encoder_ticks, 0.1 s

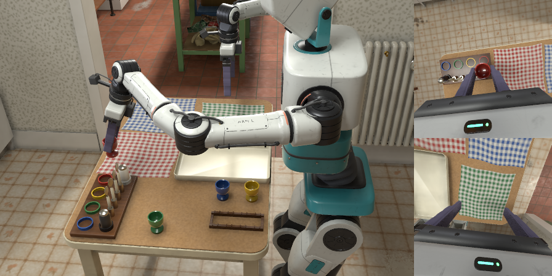R joints 92 74 -79 130 99 -99 57, 331 -298 169, 0 0 -100, 0 -100 0, 128. L joints 89 16 -78 64 -110 87 -133, 652 105 175, 33 0 -95, 2 -100 1, 44. Torso joints 363. Base. Camera 157 1235 1017, 14 -80 -58, -99 -14 -5
3099,2893,1146,3530,3173,916,2695,128,3061,2233,1165,2779,795,3043,540,44,363,0,0,2048

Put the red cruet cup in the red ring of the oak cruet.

3099,2893,1146,3530,3174,916,2694,128,3062,2172,1157,2641,789,2999,471,39,363,0,0,2048
